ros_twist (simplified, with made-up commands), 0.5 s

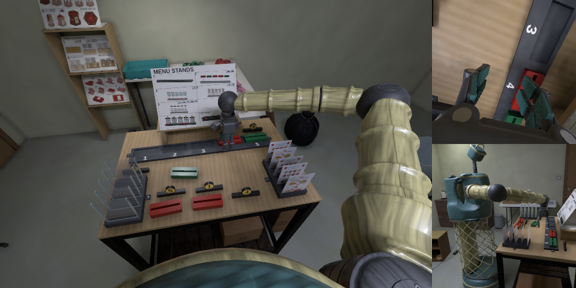R 730 -289 58, 1 -1 -100, 99 -16 1, 66. Base. Head -19 44. Camera 128 -28 679, 68 -23 -69, -32 -95 0

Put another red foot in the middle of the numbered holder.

twist: {linear: {x: -0.228, y: 0.161, z: 0.010}, angular: {x: 0.00, y: 0.00, z: -0.03}}
gripper: {position: 0.077}
cmd_vel: {linear: {x: 0.000, y: 0.000}, angular: {z: 0.000}}
head: {pan: 0.00, tilt: 0.00}
